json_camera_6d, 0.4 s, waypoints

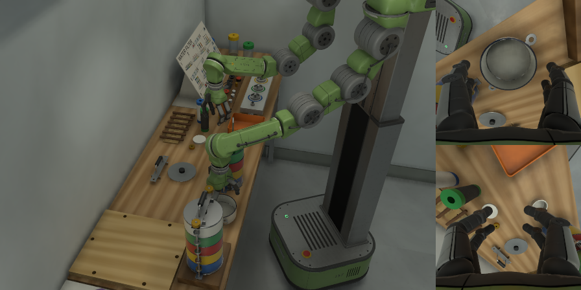R -8 -116 1853, 1 77 63, 72 43 -55, 53, tips 19 -34 147, 18 35 147, -18 35 147, -18 -35 147. L 8 198 1578, 0 78 63, -68 46 -57, 126, tips 18 74 147, 18 -74 147, -18 -74 147, -18 74 147. Base. Camera 1224, -1 -77 -63
{"right": {"position": [-0.008, -0.116, 1.853], "rotation": [0.698, -0.461, 0.549, 0.716, 0.435, -0.546], "gripper": 0.053, "thumb": [0.019, -0.034, 0.147], "index": [0.018, 0.035, 0.147], "middle": [-0.018, 0.035, 0.147], "ring": [-0.018, -0.035, 0.147]}, "left": {"position": [0.008, 0.198, 1.578], "rotation": [0.738, 0.421, -0.528, -0.675, 0.465, -0.573], "gripper": 0.126, "thumb": [0.018, 0.074, 0.147], "index": [0.018, -0.074, 0.147], "middle": [-0.018, -0.074, 0.147], "ring": [-0.018, 0.074, 0.147]}, "base": [0.000, 0.000, 0.000]}

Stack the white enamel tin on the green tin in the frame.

{"right": {"position": [-0.008, -0.116, 1.853], "rotation": [0.698, -0.461, 0.548, 0.716, 0.435, -0.545], "gripper": 0.053, "thumb": [0.019, -0.034, 0.147], "index": [0.018, 0.035, 0.147], "middle": [-0.018, 0.035, 0.147], "ring": [-0.018, -0.035, 0.147]}, "left": {"position": [0.010, 0.223, 1.597], "rotation": [0.738, 0.422, -0.526, -0.675, 0.473, -0.566], "gripper": 0.119, "thumb": [0.018, 0.067, 0.146], "index": [0.018, -0.067, 0.146], "middle": [-0.018, -0.066, 0.146], "ring": [-0.018, 0.066, 0.146]}, "base": [0.000, 0.000, 0.000]}
